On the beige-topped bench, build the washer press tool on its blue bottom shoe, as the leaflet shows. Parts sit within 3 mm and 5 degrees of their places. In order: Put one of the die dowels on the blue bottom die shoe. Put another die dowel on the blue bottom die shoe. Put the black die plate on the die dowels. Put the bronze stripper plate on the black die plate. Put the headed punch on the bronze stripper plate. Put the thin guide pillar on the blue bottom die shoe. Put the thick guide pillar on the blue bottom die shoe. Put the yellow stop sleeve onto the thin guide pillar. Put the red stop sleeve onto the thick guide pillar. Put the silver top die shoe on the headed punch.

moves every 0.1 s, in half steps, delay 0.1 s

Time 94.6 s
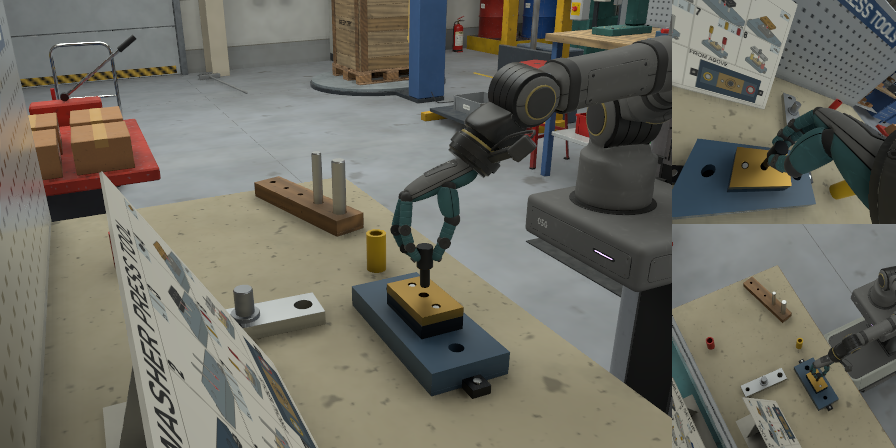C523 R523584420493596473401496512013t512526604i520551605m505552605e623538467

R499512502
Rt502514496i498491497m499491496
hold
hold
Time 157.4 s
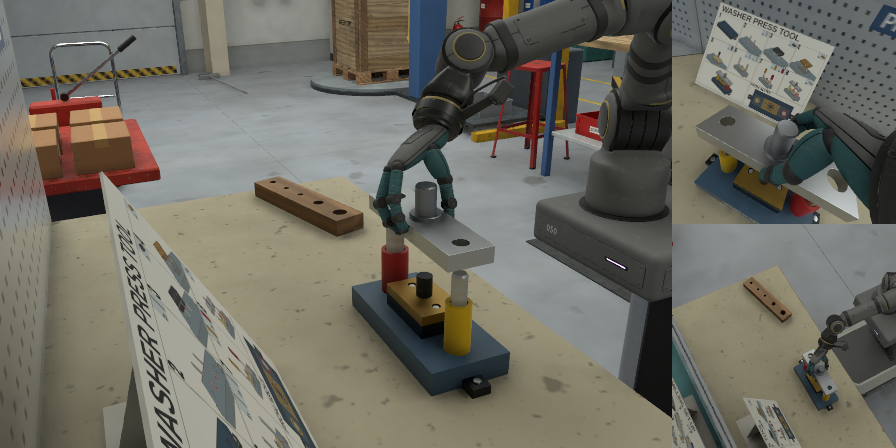C523 R523574420517589458407500462050t513508605i520570605m505570605e611519477

Rt502532493
hold
hold
hold
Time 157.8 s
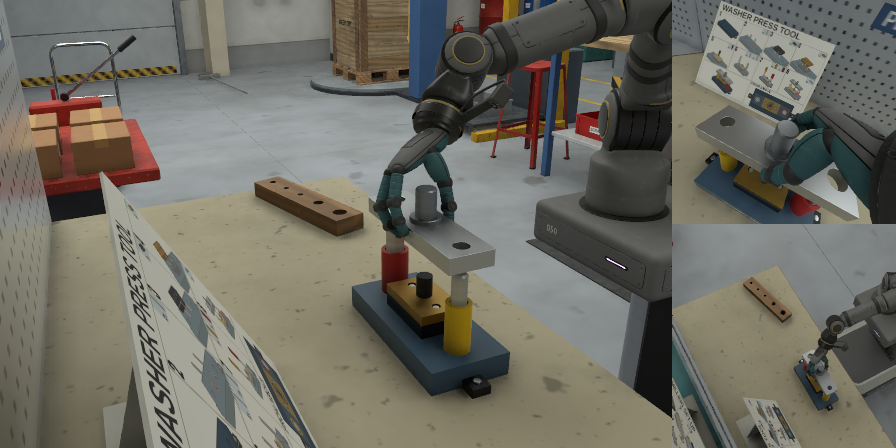C523 R523574420517589458407500462050t512508605i520570605m505571605e611519477

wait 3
R501496503
R501500503498500499500
R501504503496502498500
R498508504
R498506504
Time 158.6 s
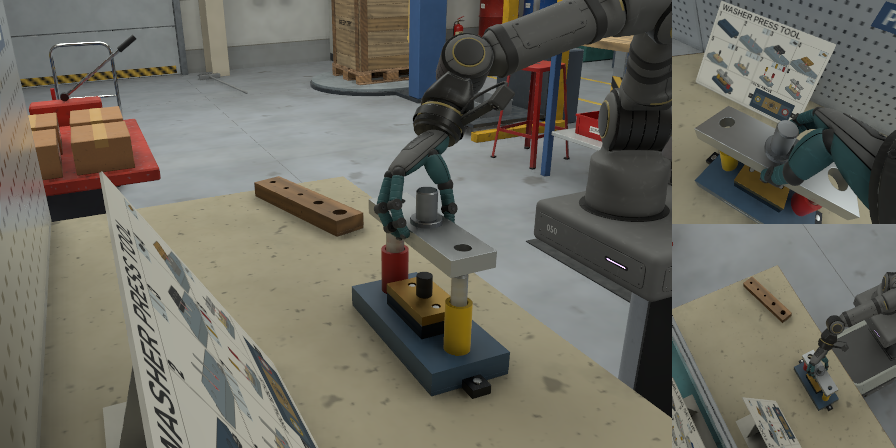C523 R523575420517589457407500463050t512508605i520570605m505571605e611519477

R498504504500500500500
R500502504
R500502504
R501502503
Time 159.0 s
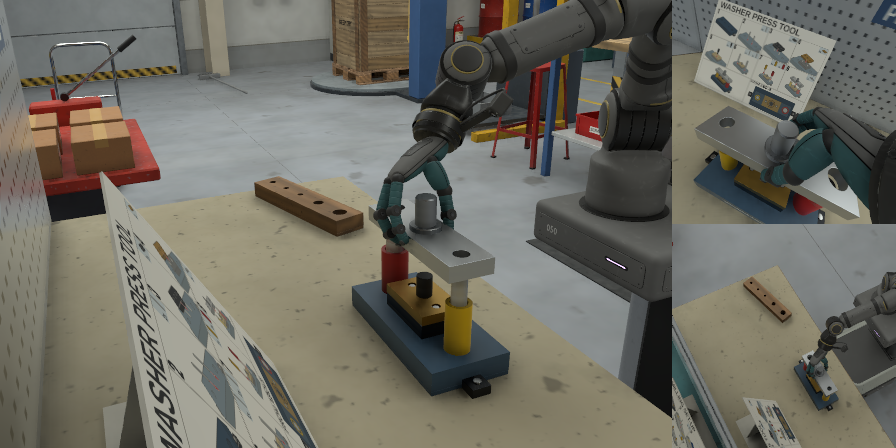C523 R523577420517589457407500463050t512508605i520570605m505571605e611519477

R499500502
R499502502t505532493
R498502504
R500504504
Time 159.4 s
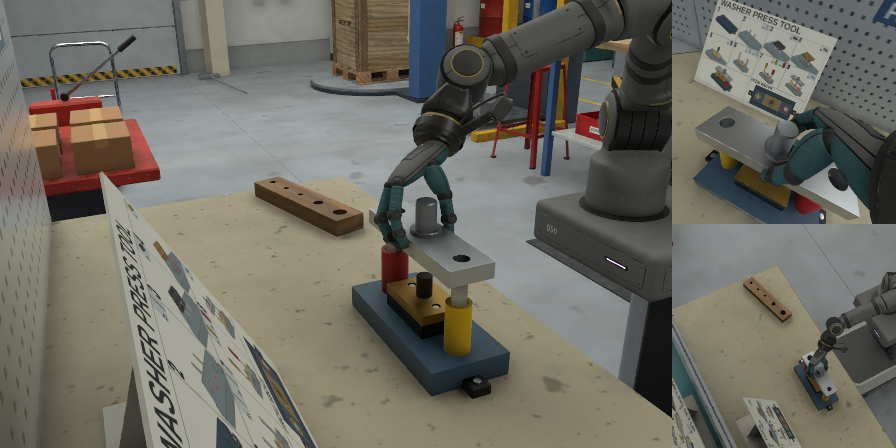C523 R523578420517589457407500463050t512508605i520570605m505570605e611519476

R500506504
R500506504
R498508504e499506491
R498508504
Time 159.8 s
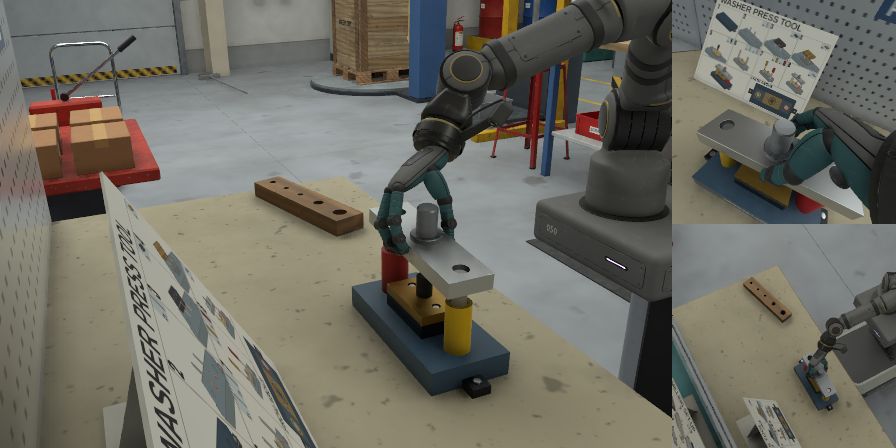C523 R523580420517589457407500463050t512508605i520570605m505570605e610520476

R499508502
R501508503
R501508503
R500510504
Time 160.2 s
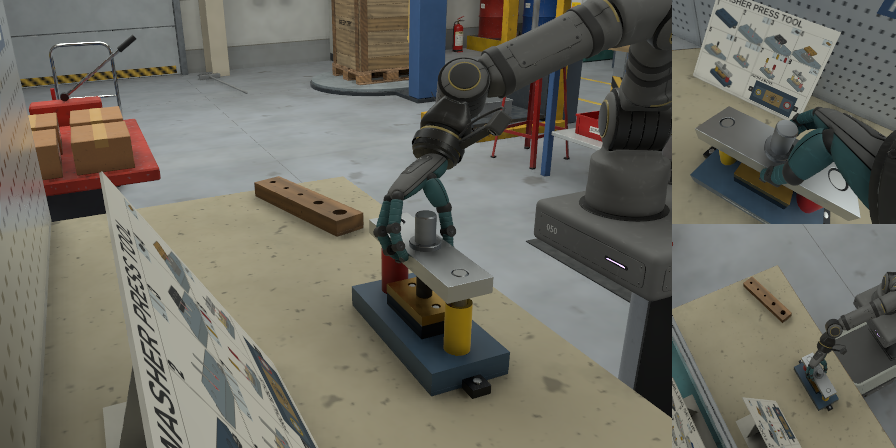C523 R523582420517589457407500463050t512508605i520570605m505570605e610521475

R498510504
R498510504
R499508502
R501504503
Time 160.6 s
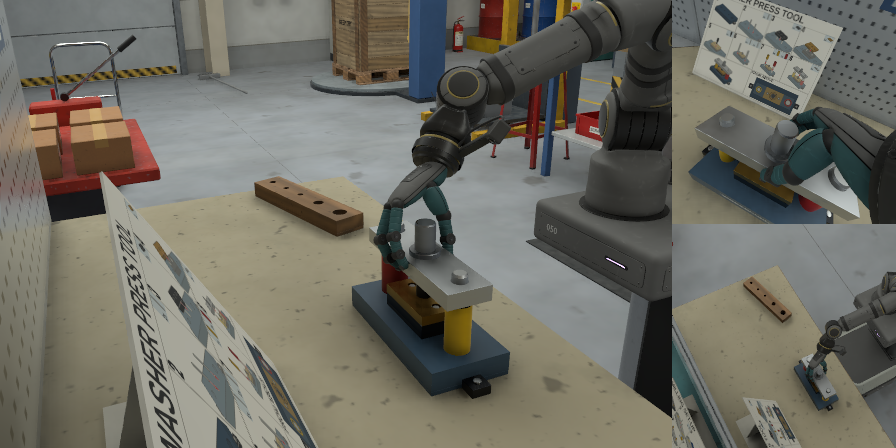C523 R523585420517589457407500463050t512508605i520570605m505570605e609521475

R501500503
hold
hold
R501500503t503524496i499487499m500488498
Rt501508500i500496500m500496500
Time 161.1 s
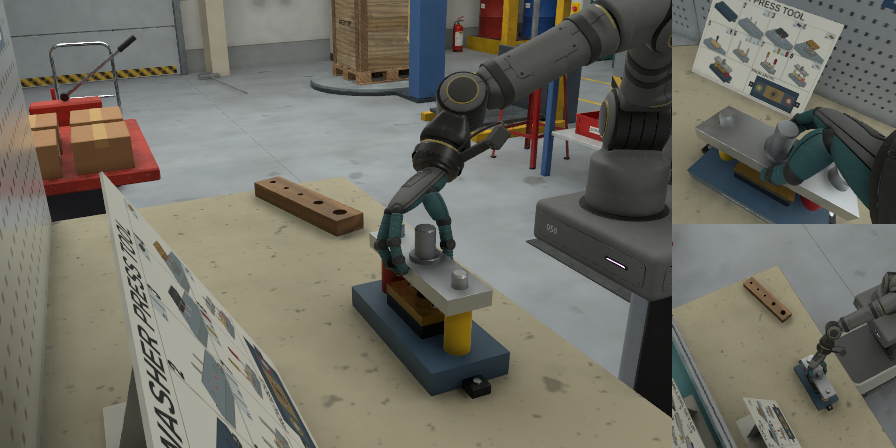C523 R523586420517589457407500463050t512508605i520570605m505571605e609521474

Rt500499500i500501500m500501500
R499496502t500499500i500501500m500501500
R496482509t500498500i500502500m500501500
R492464519t500498500i500502500m500502500
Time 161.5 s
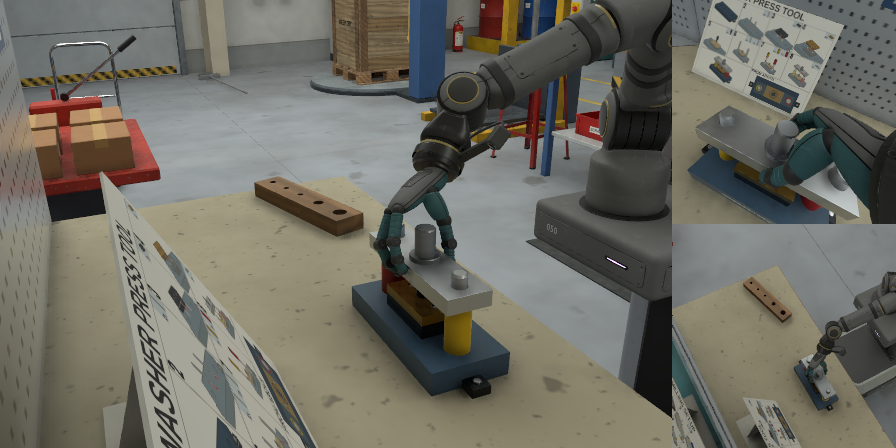C523 R523586420517588457407500463054t512506605i520573605m505573605e609521475

R491450527t500494500i500505500m500505500
R493444532t500492500i500508500m500509500
R503436536t500494500i500505500m500506500
R515428543t501498500m500502500e527470535
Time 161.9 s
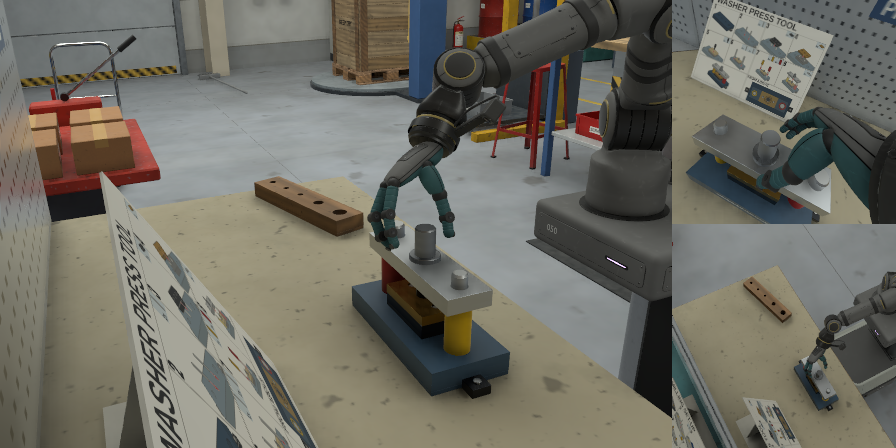C523 R522576425517589457407500463069t512498605i520580606m505580605e610517479

R533418550e541460549
R548416556e552454564
R553420556
R551430551
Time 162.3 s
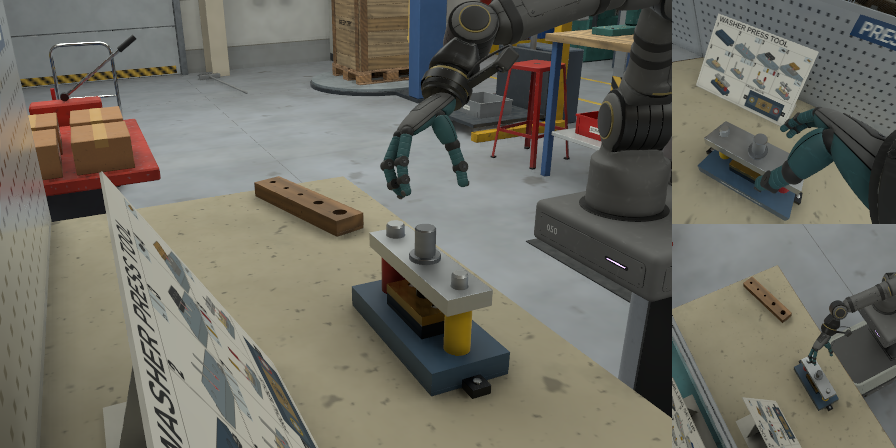C523 R529562434517588456407500463069t513498605i520580605m505580605e619510489

R540446540
R529462529
R515478517
R507490509
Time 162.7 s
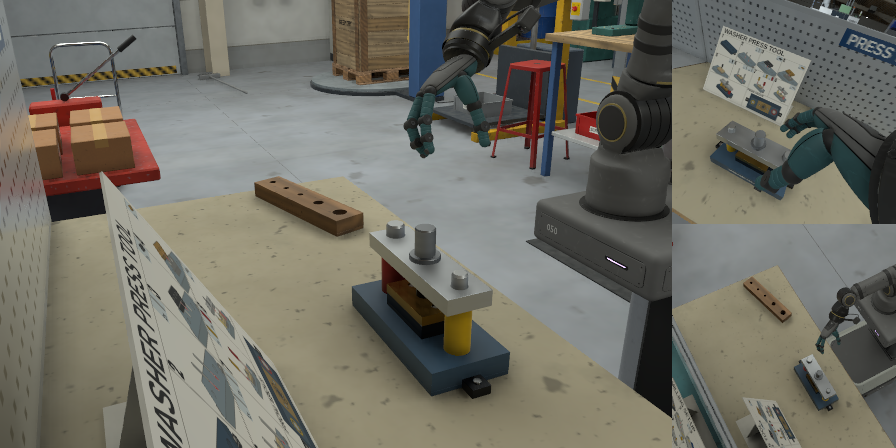C523 R535554440517588457407500463069t513498605i520580605m505580605e624506498

hold
R499500502
hold
hold
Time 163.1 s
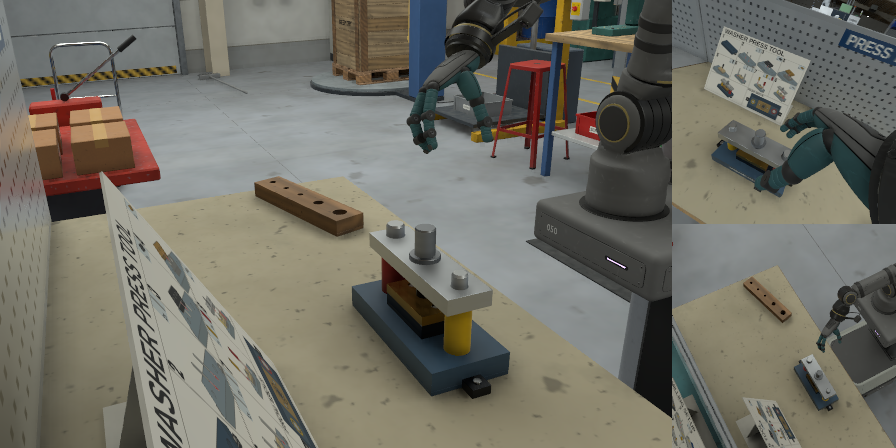C523 R535554440517589457407500463069t513498605i520580605m505580605e624506499

hold
hold
hold
hold
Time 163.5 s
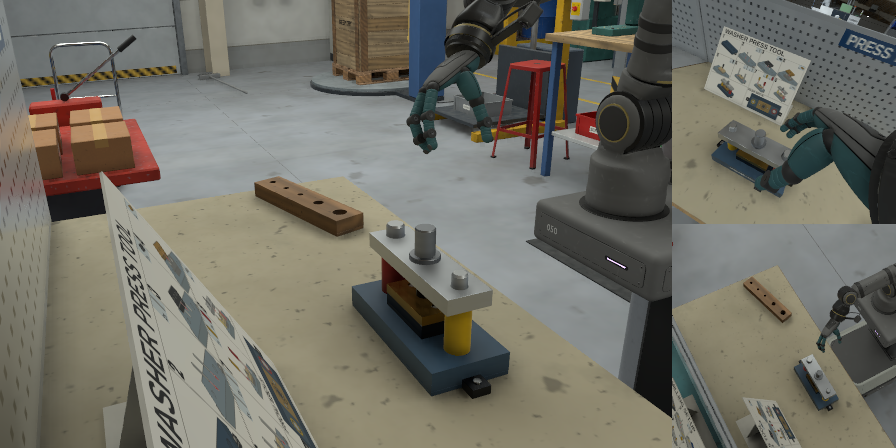C523 R535554440517589457407500463069t513498605i520580605m505580605e624506499

hold
hold
hold
hold
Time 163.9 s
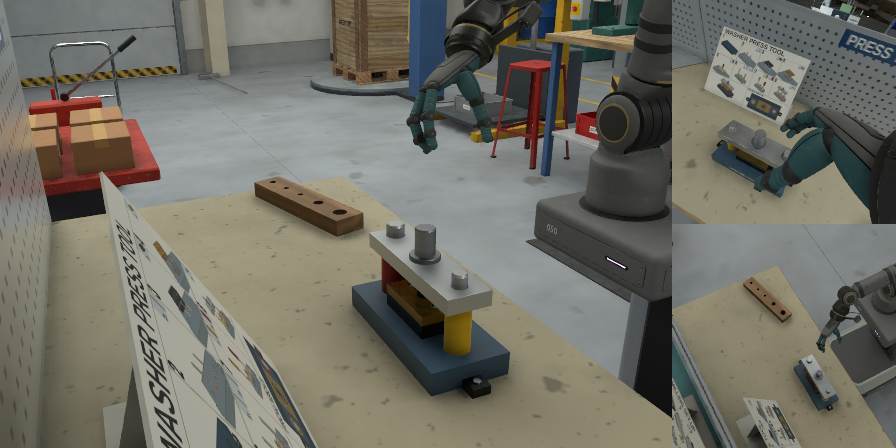C523 R535554440517589457407500463069t513498605i520580605m505580605e624506499

done
